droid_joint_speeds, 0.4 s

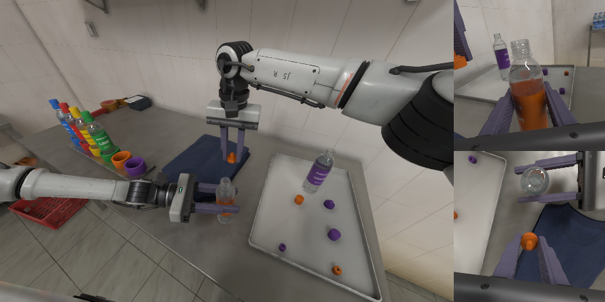R joints 105 -9 -95 55 -74 92 -116, 494 87 189, 1 0 -100, 0 100 0, 30. L joints 79 66 -118 118 -152 -25 32, 396 58 110, 25 -95 -16, -97 -25 0, 48. Torso joints 345. Base. Head 14 40. Camera 152 20 503, 74 18 -64, 24 -97 0

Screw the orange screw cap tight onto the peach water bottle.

[0.22, 0.25, 0.23, 0.81, 0.15, 0.09, -0.83, 0.84, 0.00, 0.00, 0.00, 0.00, 0.00, 0.00, 0.00, 0.64, -0.001, 0.000, 0.000, 0.000, 0.00, 0.00]
